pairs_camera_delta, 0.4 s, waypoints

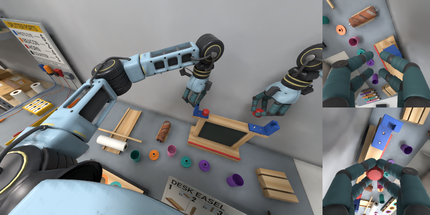R 412 18 444, -6 68 73, 4 73 -68, 0, tips 20 -7 128, 19 8 129, -19 10 130, -19 -15 130. L 142 -28 486, 0 67 74, 74 -50 45, 10, tips 19 14 130, 19 -12 130, -19 -13 130, -19 13 130. Base. Head 23 48. Camera 690, 0 -67 -74

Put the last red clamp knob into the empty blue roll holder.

R: position x=-27 y=+38 z=+58 rotation rx=+0.2 ry=+0.0 rz=-0.1 thumb thumb_x=-2 thumb_y=+7 thumb_z=-3 index index_x=+0 index_y=-13 index_z=-7 middle middle_x=+0 middle_y=-15 middle_z=-8 ring ring_x=+0 ring_y=+18 ring_z=-8 | L: position x=+0 y=+0 z=+1 grip=+3 thumb thumb_x=+0 thumb_y=+1 thumb_z=+1 index index_x=+0 index_y=-2 index_z=+1 middle middle_x=+0 middle_y=-2 middle_z=+1 ring ring_x=+0 ring_y=+2 ring_z=+1 | base forward=+0 left=+0 turn_left=+0.0 | head pan=-0.1 tilt=+0.0
